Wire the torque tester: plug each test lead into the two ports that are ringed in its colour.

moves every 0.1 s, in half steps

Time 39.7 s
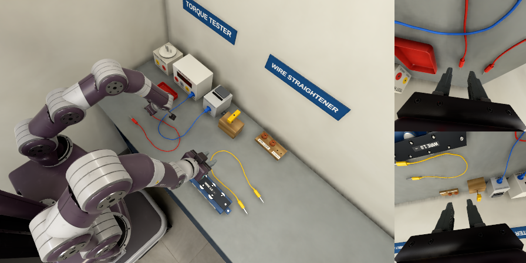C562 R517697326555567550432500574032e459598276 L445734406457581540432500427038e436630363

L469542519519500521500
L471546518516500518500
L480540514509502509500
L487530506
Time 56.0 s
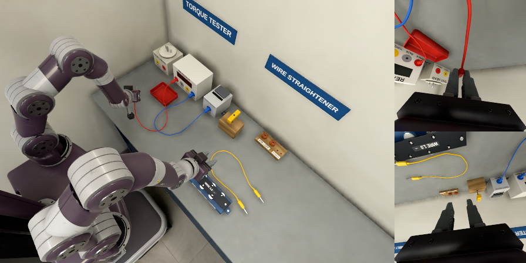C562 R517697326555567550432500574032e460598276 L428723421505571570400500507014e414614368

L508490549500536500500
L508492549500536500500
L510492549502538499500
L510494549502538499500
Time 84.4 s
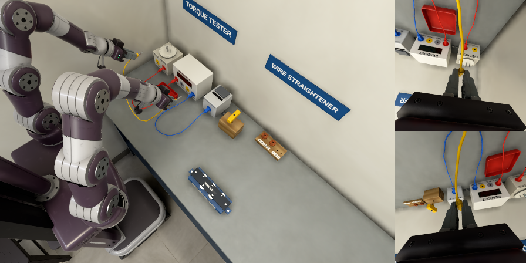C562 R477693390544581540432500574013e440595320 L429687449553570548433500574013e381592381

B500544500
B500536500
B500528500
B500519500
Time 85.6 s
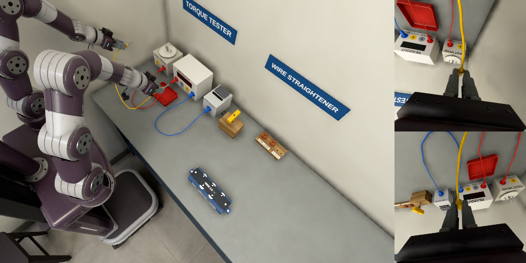C562 R464693404544581540432500574013e427595334 L416687463552570548433500574013e368592395

hold
R507526517 L514532510
R514554541 L528568522
R519574558 L535592532
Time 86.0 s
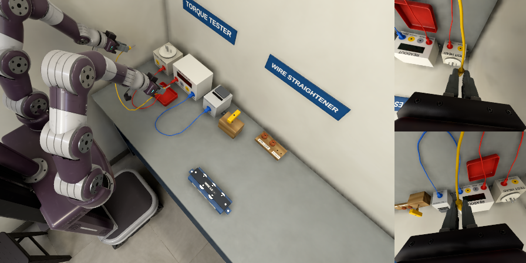C562 R465699407543581540433500574013e429600341 L419694465552571548433500574013e371597401

R520578559 L537598532
R519576558 L540596533
R519568555 L539588531
R519548548 L534562527
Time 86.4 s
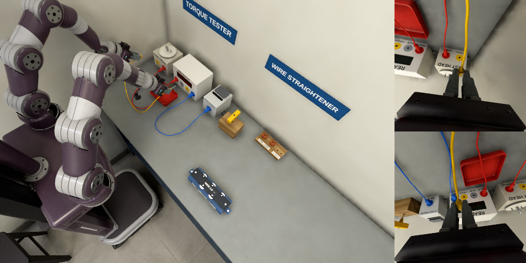C562 R470716421543581539433500574013e433615355 L428716473552571548433500574013e381613416

R519530538 L528536522
R513514522 L519518513
R507504510 L513510508
R502498503500498500500 L507504503
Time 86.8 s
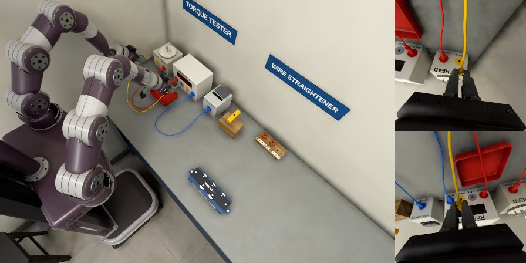C562 R473720427543581540433500574013e435621359 L432721477552570548433500574013e385620419

R499498498 L502500499
hold
hold
hold
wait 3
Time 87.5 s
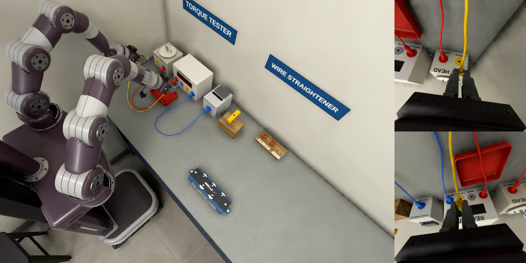C562 R473720427543581540432500573013e436622359 L433722477552570548432500574013e385621420

L506530501
L510560503
L511564505
L511552505
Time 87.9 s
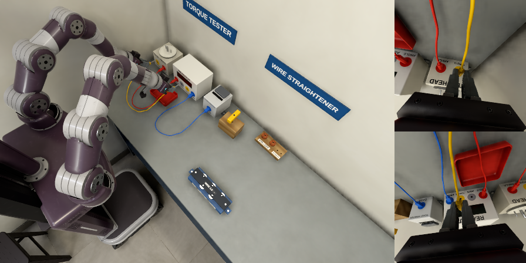C562 R473720427543581540432500573013e436622359 L435733479552571548432500574013e388629423

L510536503
L509522506
L509508506
L510500507
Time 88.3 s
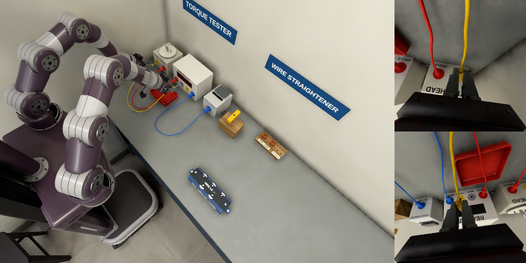C562 R473720427543581540432500573013e435621359 L437738481552570548432500574013e390635425

L510498507
L512498506
L512496506
L512496506
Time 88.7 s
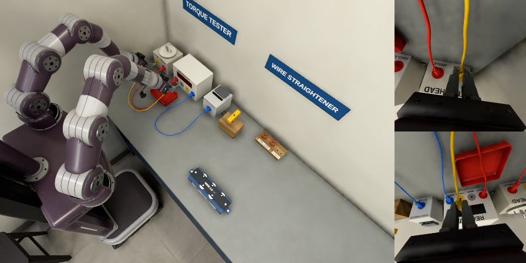C562 R473720427543581540432500573013e435622359 L440738483552571548432500574013e391636426

L508498504
hold
hold
L509496506
L515496511
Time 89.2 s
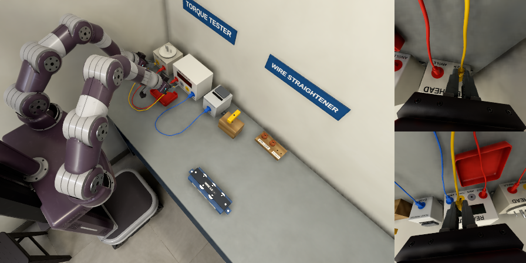C562 R473720427543581540432500573013e436622359 L441738484552571548432500574013e391637426

L518494515502500499500
L519492516503502498500
L526490523505500497500
L530490525505500494500
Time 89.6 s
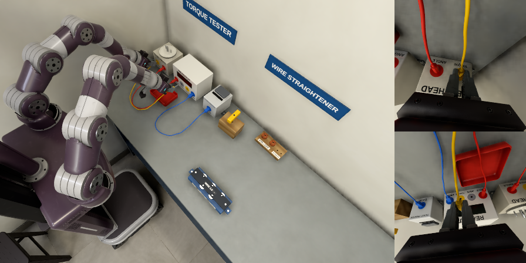C562 R472720427543581540432500573013e436622359 L444738486552571548433500574013e393639426

L523490518
hold
hold
L511492509505500497500
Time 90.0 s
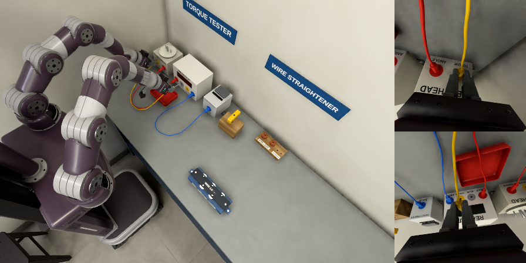C562 R472720427543581540432500573013e436622359 L444738487552571547433500574014e393640427

L504496502503500498500
L500498497502500499500
L498498494
L498500494
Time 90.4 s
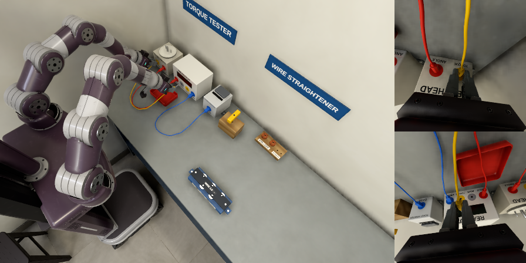C562 R473720427543581540432500573013e436622359 L444738487552571548433500574014e393639426

hold
hold
hold
L498498494498500501518
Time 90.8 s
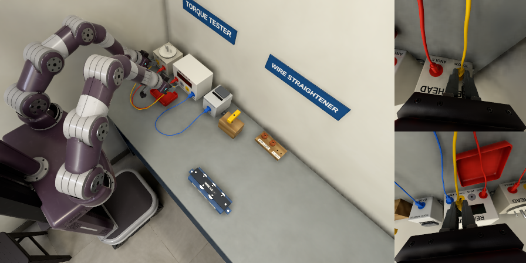C562 R473720427543581540432500573013e436622359 L444738487552570548433500574014e393639426

hold
hold
hold
hold
hold
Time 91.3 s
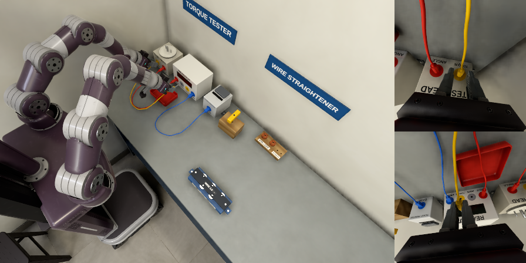C562 R473720427543581540432500573013e435622359 L444738486552571547433500574032e393639426

R514494500 L486474483
R528490502 L470448468
R527490500 L463432458
R519492499502502499500 L458430451500500500539
